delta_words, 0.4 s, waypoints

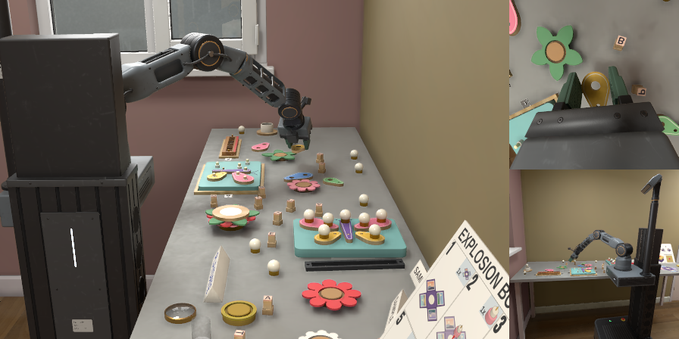R 134 528 1933, 20 80 57, 95 0 -32, 45. Base. Camera 612, -1 30 95, 100 2 0

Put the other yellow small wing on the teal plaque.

R left 56 up 20 near 19 ccw 16 close 3 B500500500
